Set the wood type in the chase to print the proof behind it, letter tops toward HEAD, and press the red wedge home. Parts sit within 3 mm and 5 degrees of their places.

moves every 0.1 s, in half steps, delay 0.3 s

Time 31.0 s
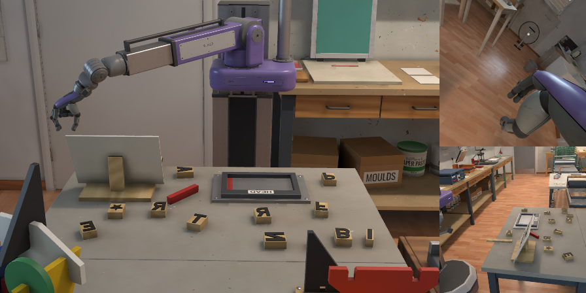C520 R365656720498600500400498504036t515522622i524573623m507573623r492531578l482532570e415604737

hold
hold
hold
R524490489i500501500m500501500
R549482474
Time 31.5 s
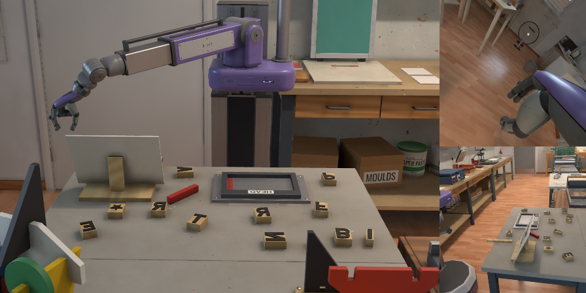C520 R365656720497600500400497504036t515522622i524573623m507573623r492531578l482532570e414604737

R578478458
R596482447500498500500
R611486440
R618488435
R621492435
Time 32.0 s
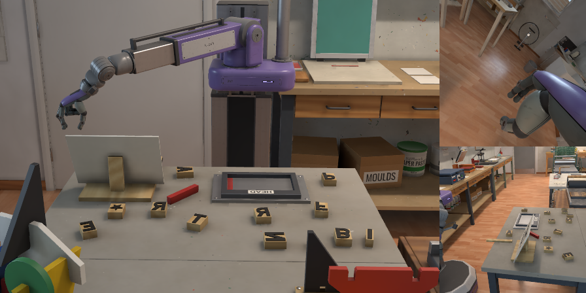C520 R378653713497600500400497504037t515522622i524574623m507574623r492531578l482532570e426601732

R620494437499498499500
R621496435
R621496435500498497500
R621500435501498499500
R620502434
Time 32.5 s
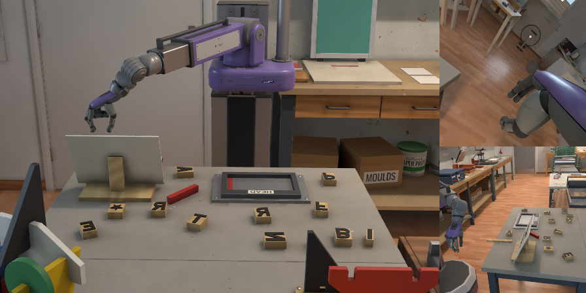C520 R406651698497600500400497503037t515522622i524574623m507574623r492531578l482532570e451600721

R618504435499498499500
R617506437
R606508443500498497500
R595512449
R570514461
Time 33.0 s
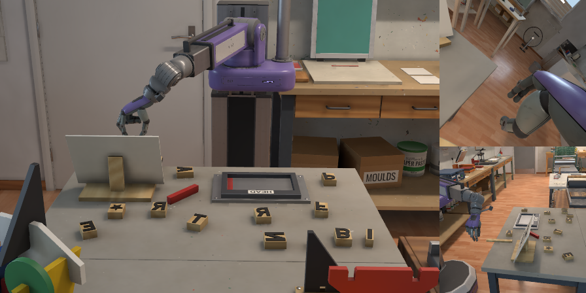C520 R435652682496600500400496502037t515522622i524574623m507574623r492531578l482532570e475600708

R549514474
R525508488
R510504495
hold
hold
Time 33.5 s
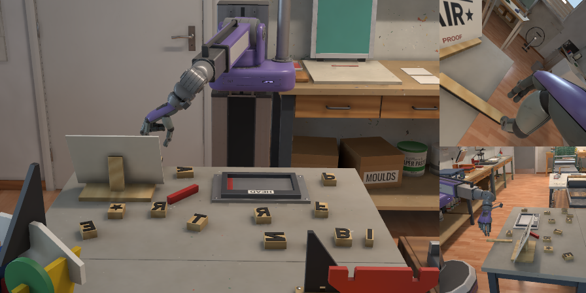C520 R451655673497600500400497501037t515522622i524574623m507574623r492531578l482532570e488603701

hold
hold
hold
R497498503
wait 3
R497512500500496500500
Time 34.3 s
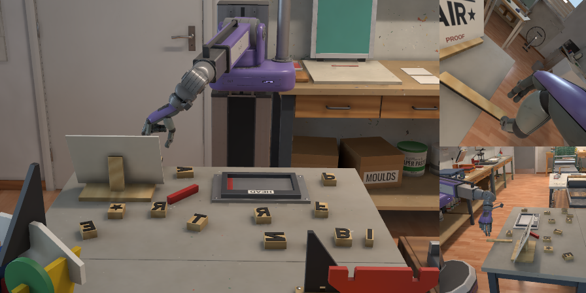C520 R451655673498600500400498501037t515522622i524574623m507574623r492531578l482532570e487603701

R496526499500494500500
R497538500
R499542501
R499542501
R499540501
R499530501
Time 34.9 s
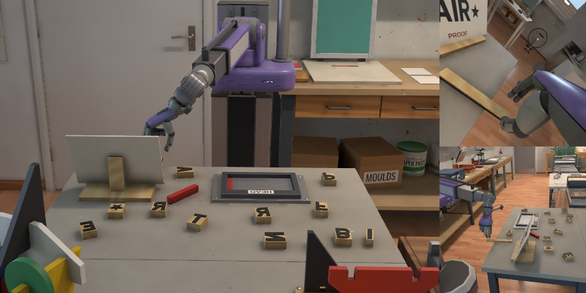C520 R451661673498600500400498498037t515522622i524574623m507574623r492531578l482532570e487608701

R501520501
hold
hold
R499498501
hold
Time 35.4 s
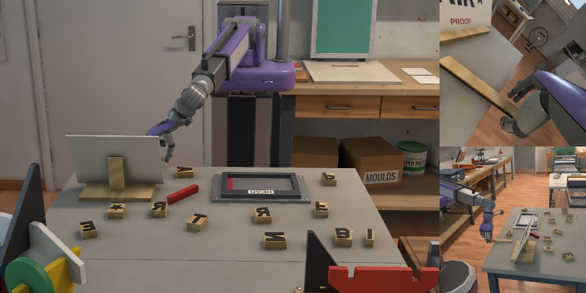C520 R451668673498600500400498498037t515522622i524574623m507574623r492531578l482532570e487614701

hold
Rt500505499i500497500m500497500
Rt500508499i500494500m500493500
Rt500511500i500491500m500490500
Rt500504500i500490500
Rt500503500i500495500m500495500
Rt500503498i500499499m499498499
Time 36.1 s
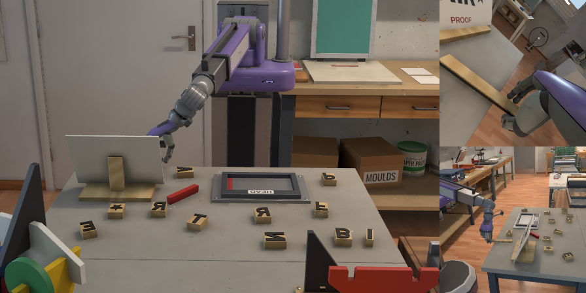C520 R451669673498600500400498498027t515527622i524570623m507569623r492531578l482532570e487614701

Rt502514496i499496499m499495498r500499497l501500498
Rt502521492i499491498m499491496r500499496l501499496
R499496501t503523491i498489497m500489495r500499496l502499496
R499492501i498488497m500488495r500499496l502499496
R499486501r500499496l502500496
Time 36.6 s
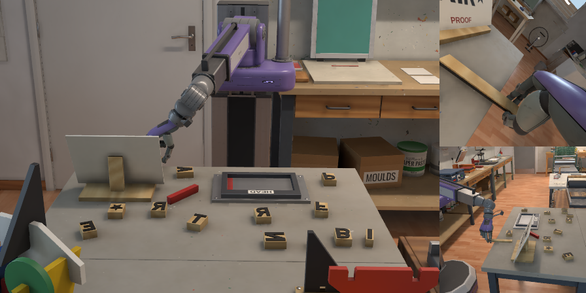C520 R451669673498600500400498498019t515531622i524565623m506565623r492531576l482532568e487614701

R500480503r500499496l501499496
R499482501498500493500r500499496l501499496
R496488502499500480500r500499496l500499496
R493496502499500469500t502521492r500499496
R493498502499502463500r500499496
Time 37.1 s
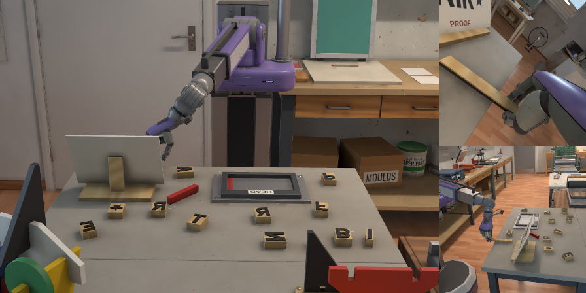C520 R451666673499600500400499498018t515532621i523565623m507564623r492529571l484530562e486611701

R493500502499502460500r500500496l500501499
R493500502500500462500
R493500502499500463500
R493500502499500463500r500500497l501501499
R493500502499502463500
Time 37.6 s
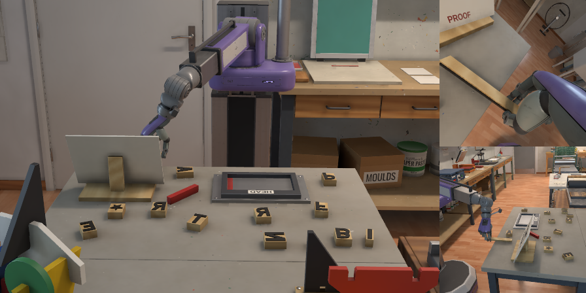C520 R450665673527596500404527499018t515532622i523565623m507564623r492528566l483531558e473606700

R493500502499502463500
R493502502500500462500
R493502502500500462500
R493502502499500463500
R496502502499502463500
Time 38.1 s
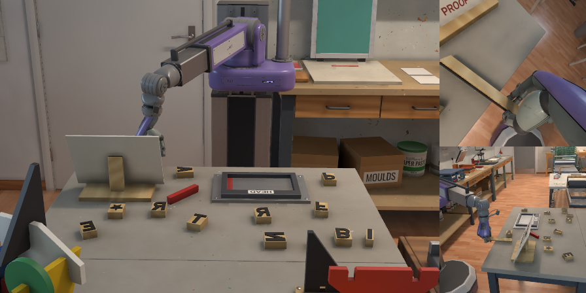C520 R450665673553585499415553500018t515532622i523565623m507564623r492529565l484531556e461605700

R494502503499502463500
R494502503500500462500
R496502502499500460500
R496504502499500463500
R496504502499500463500
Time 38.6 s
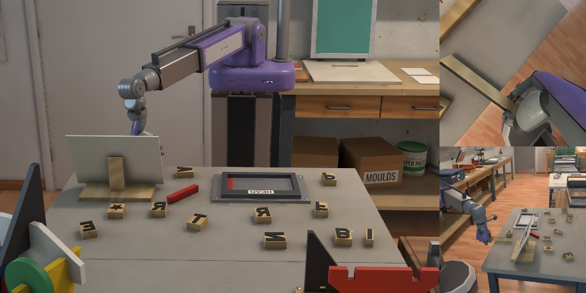C520 R450666673576565498435576500018t515532622i523565623m507564623r492528565l484531556e445608699

R496504502499502463500
R496504502500502462500
R496504502500500462500
R497504503499500463500
R497506503499500463500
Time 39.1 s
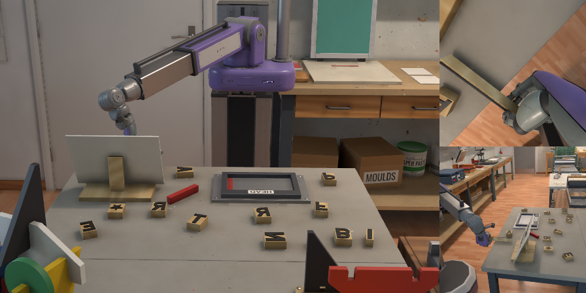C520 R449666673594535497465594500018t515532622i523565623m507564623r492528565l484531556e428618698

R499506501500502470500
R500510500499500483500
R501510501500500494500t501521492i499488497
R500508503
hold
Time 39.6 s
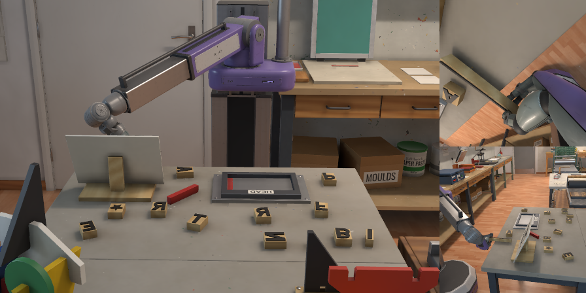C520 R449667673599510497490599500018t515532622i523565623m507564623r492528565l484531556e419627697

hold
R501500501
hold
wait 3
Rt501511497i499494499m499494498
Rt501500500i500501500m499500500r500501500
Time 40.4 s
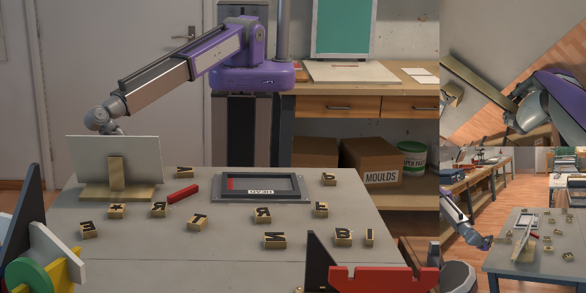C520 R449668673600509497491600500018t515531622i524564623m507564623r492528565l484531556e418630697

Rt500499500m500501500r500500501
Ri500501500r500499500
Ri500501500m501501500r500500499
Rt500500499i500501500m500501500r500500499
Rt500495500i500504500m500505500r500501500l500500501
Rt500491500i500507500m500508500r500500504l499500502
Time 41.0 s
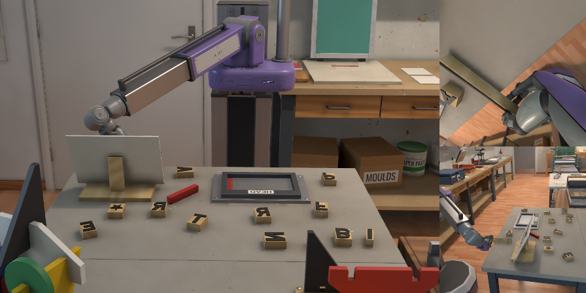C520 R449668673600509497491600500022t515529622i524566623m507566623r492529565l484531556e418629697

Rm500506500r499502509l499500508
Rt500496500l499500511
Rr499502508l499501507
Rr500501503
R493498502r500501503l500501502
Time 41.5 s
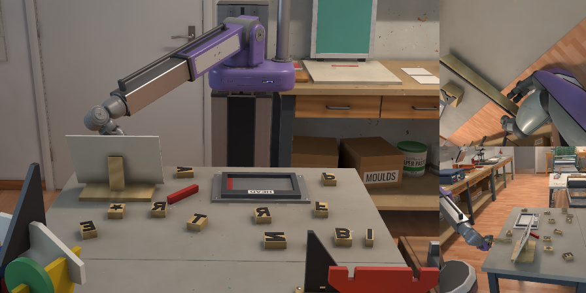C520 R449668673600509497491600500036t515522622i524572623m507573623r492529569l483531559e418629697

R482498502l500500504
R468496502l500500504
R456494503
R456478503
R465448503
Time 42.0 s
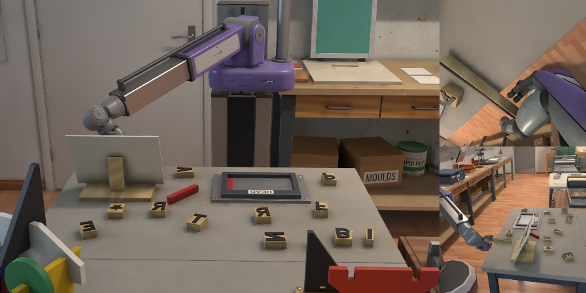C520 R447668673600509497491600500038t515521622i524574623m507574623r492531578l482532569e415629697

R479418496
R491396489
R498410484
R501446490
hold
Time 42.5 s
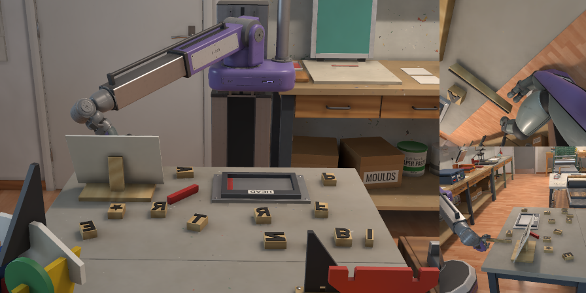C520 R438657673599510497490600500038t515521622i524574623m507574623r492532578l482532570e408618696

hold
hold
hold
hold
R503498503
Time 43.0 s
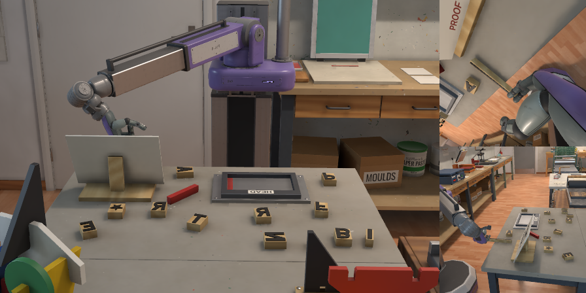C520 R438648671599510497490600500038t515521622i524574623m507574623r492532578l482532570e408612695

hold
hold
hold
R504494496501500517500t500502500i500497500m500498500
R510488490501500534500t500505500i500494500m500495500
R518486484500500555500i500494500m500495500
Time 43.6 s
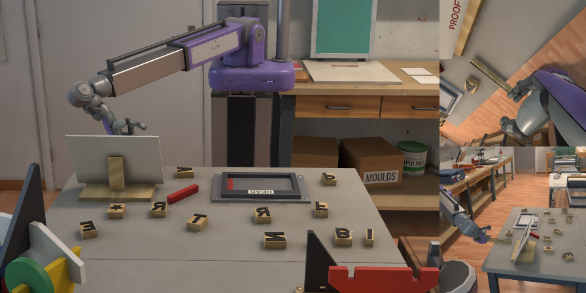C520 R439648671600509497491600500038t515521622i524574623m507574623r492532578l482532570e408612695

R523490481502500568500t500504500m500495500
R528494479502502579500t500504500
R530498476503502582500t501505499i499496499m499497499r500499499
R530500476503500582500t500500501i500499500m500499500r499500500
R532504475503500582500t500501500i500499500m500499500
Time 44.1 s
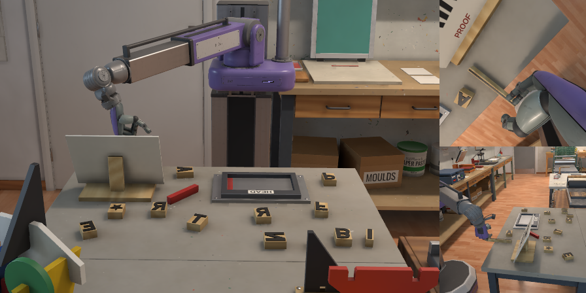C520 R442648667586551497449586502026t515527622i524567623m507567623r492532578l482532570e428597692

R532508475503500582500t501508498i499496500m500495499r500499497l501500499
R532510475502500579500t500501500i500501500m500501500r500500499l501500501
R529514478502500574500i500502500m500502500
R526516481502502565500t499496501r500500501
R521516487502502551500
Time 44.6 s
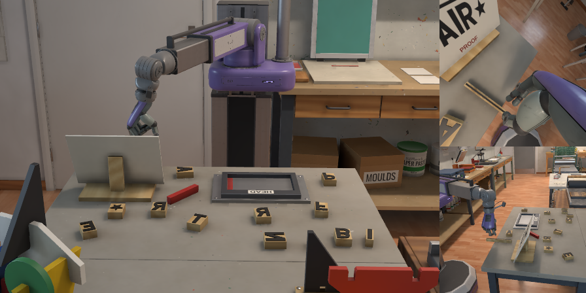C520 R447651661536593499407536503016t516533621i523564623m506564622r491531577l482532570e465593688

R515514490501500537500
R507510496r500500499l500501500
hold
hold
R500498503500500500500
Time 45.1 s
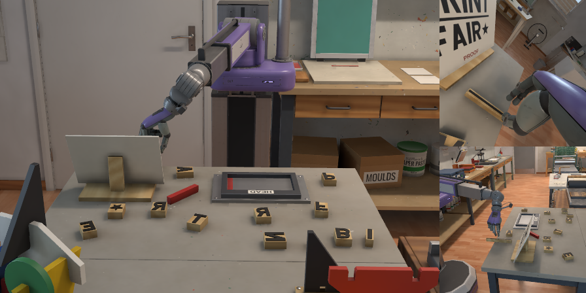C520 R450655658499600500400499503023t515529622i524567623m506567623r491531579l482532571e484601685

hold
R499508501
R497526500500502500500
R497540500500504500500
R499546501
R500540503
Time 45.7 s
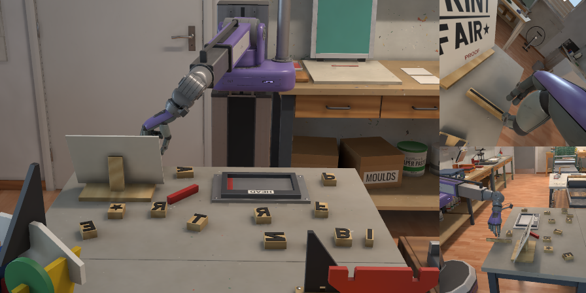C520 R450656658498600500400498503023t515529622i524567623m506567623r491531578l481532570e486603685

R500528503
R499516501
hold
hold
hold
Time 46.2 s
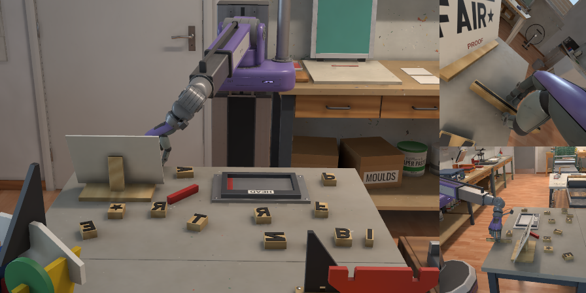C520 R450666658498600500400498505023t515529622i524567623m506567623r491531578l481532570e485612684

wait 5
Rt500503500i500496500m500497500
Rt500505500i500495500m500496500
Ri500494499m500496500
Rt500504500i500495499m500496500
Rt500504500m500496500
Rt500504500i500499500m500496500
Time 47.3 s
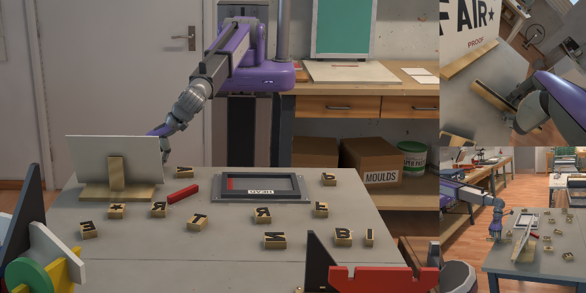C520 R449666658498600500400498505016t515532622i524563623m506564623r491531578l481532570e485612684

Rt500499500i500504501m500496500
Rt500501500i500503501m500499500
Rt501510496i499498499m499496498r500499498l501500499
Rt502519492i499492498m499493496r500499496l502499496
Rt503522490i498490497m499490495
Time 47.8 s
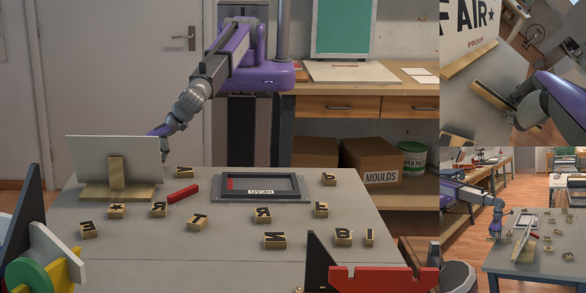C520 R450666658498600500400498505011t515535622i524561622m507560623r491531578l481532570e485612684

Rt502519491m500489495r500499496l502499496
R499484501r500499496l501499496
R499458501t501518492r500499496l501499496
R520442494499488501500r500499496l501500496
R554444477500468500500r500499496l501500496
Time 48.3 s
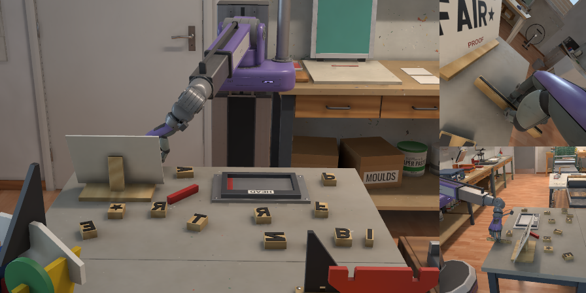C520 R449666658498600500400498505007t516538621i523561622m506559622r491530575l483531566e485612684

R591458459500450500500r500499496
R610472447500438500500r500499496l500500497
R619480444500432500500r500500496
R621486444500430500500
R621490444499430499500r500500496
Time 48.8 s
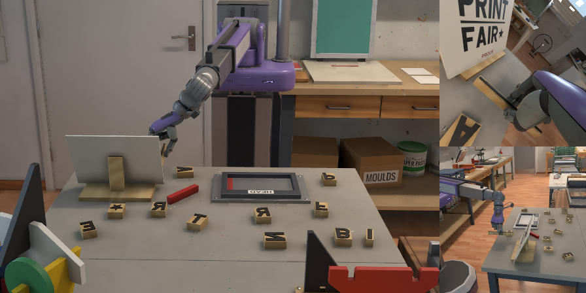C520 R461655652497600500402497483007t516538621i523561622m507559622r492529569l484530559e496602685

R623492442499430499500
R623494442499430499500
R621496444499432499500
R619498444500432497500
R620500442500430497500
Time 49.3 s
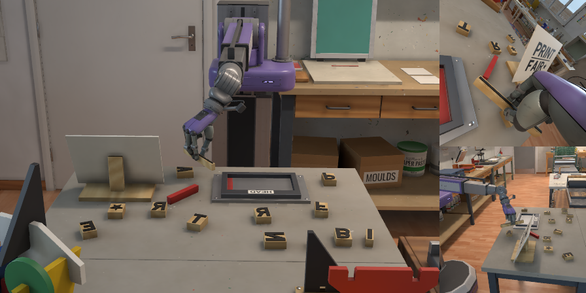C520 R487653640497600499423497436007t516538621i523560622m507559622r492528565l483531557e510601686

R613504447499434499500
R600506452497440497500
R582510462497452497500
R560512471500464497500
R538512483500478497500
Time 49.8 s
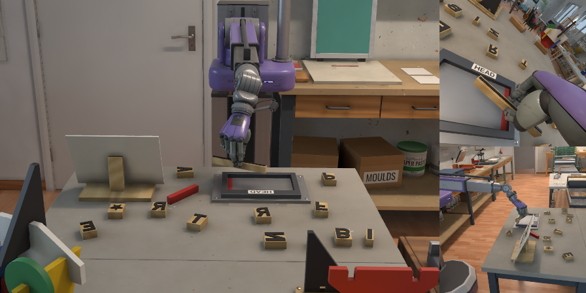C520 R519653625498600498474498403007t516538621i523560622m507559622r492528565l483531557e524601678

hold
R503502500t500517493i499491498
hold
hold
R496500504493490499500
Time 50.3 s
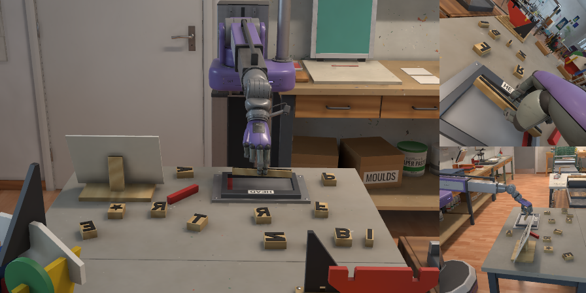C520 R530655619499600498496498400007t516538621i523560622m507559622r492528565l483531557e527603673

R496502507487480499500
R497510506489482500500
R497520503
R499528501t501519492i499493498m498489494
R499528501
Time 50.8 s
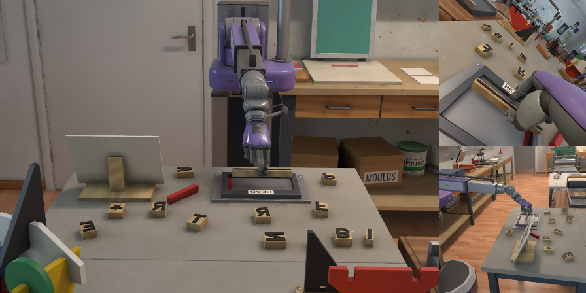C520 R530656620500600494502494400007t515537621i523559622m507559622r492528565l483531557e525605675

R500522503
R501514501
R503508503
R503504503
R501502501
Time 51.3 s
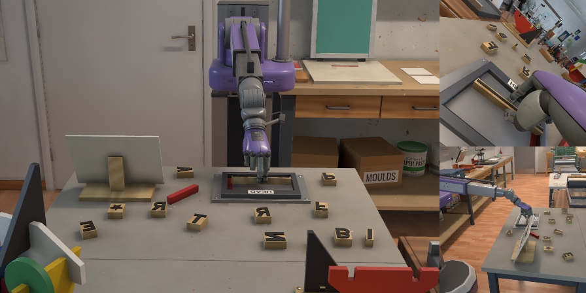C520 R530663620500600492506492400007t514537621i523559622m505558622r492528565l483531557e524611676

hold
R500500503
hold
hold
hold
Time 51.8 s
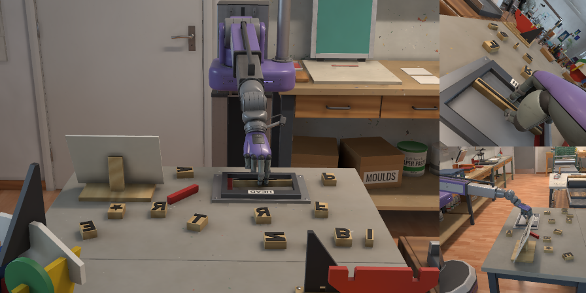C520 R530664619500600492506492400007t514537621i523559622m505558622r492528565l483531557e524612676

Rt501510497i500496499m500495498r500500499
Rt501500500i501500500m501500500r500500499l500500499
Rt500499500i500501500m500501500r499500500l500500499
R499500501r499500500l500500501
Rt500500499i499501500m499501499r501500500l500500501
Rt500499499i500501500r501500500
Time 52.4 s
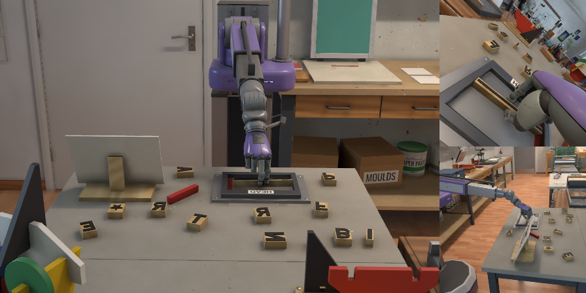C520 R530664620500600492506492400010t514536622i524560622m506560622r492528565l483531556e525612676

Rt500495500i500505500m500505500l500500501
Rt500492500i500507500m501507501r499501505l500499505
Rt501494501i500505500r499501506l500501509
Rl500501506
R499492501r500501503l500502508
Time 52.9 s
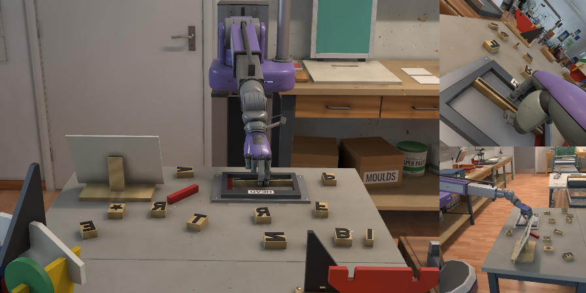C520 R530664620500600492506492400016t514533621i523564623m505563622r492528565l483530557e525612676

R499486501i501500500r500501503
R499474501r500501503l500501506
R499464501m501500500r500501503
R499456501r500501503
R499458501
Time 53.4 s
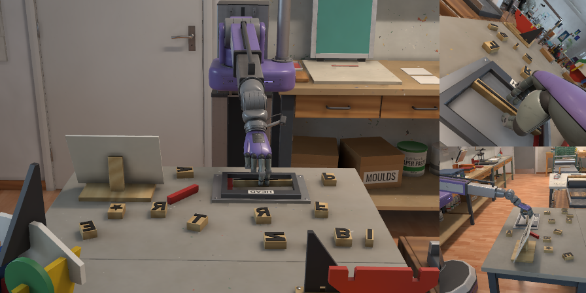C520 R530663620500600492506492400025t515528622i524567623m506568623r492530575l482532567e525611676

R500470503
R500484503
R499492501
hold
hold
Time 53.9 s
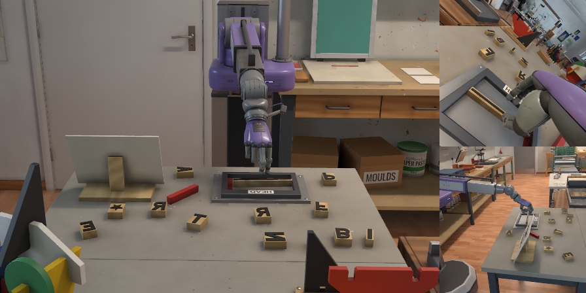C520 R531655620500600492506492400025t515528622i524567623m507568623r492531578l482532570e525604676

hold
B505503500
B514509500
B525515500
B534520500
B543525500
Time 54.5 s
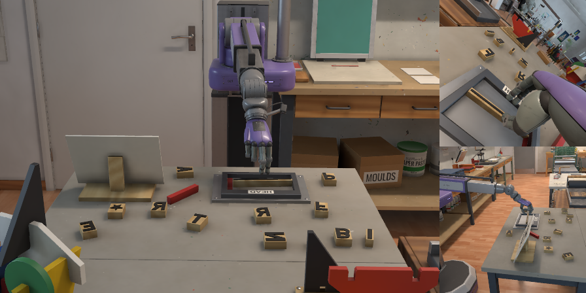C520 R531654619500600492506492400025t515528622i524567623m507568623r492531578l482532570e525604676

B549529500
R500500500 B553532499
B556534499
B558535500
B557534500
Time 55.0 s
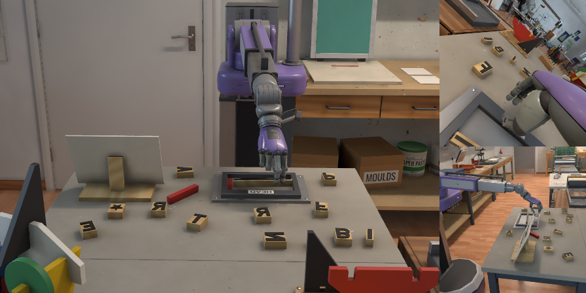C520 R541654599500600492506492400025t515528622i524567623m507568623r492531578l482532570e535604656

B554532500
B549529500
B543526500
B534521499
B525515500
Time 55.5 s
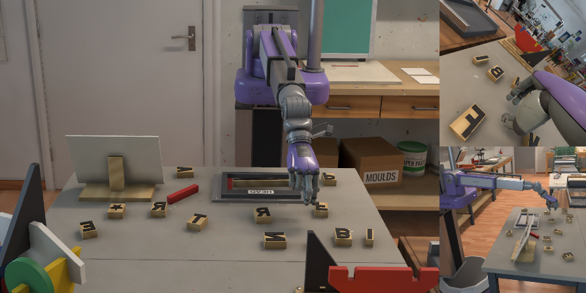C520 R557654565500600492505492400025t515528622i524567623m507568623r492531578l482532570e553604619

B515509500
hold
hold
hold
hold
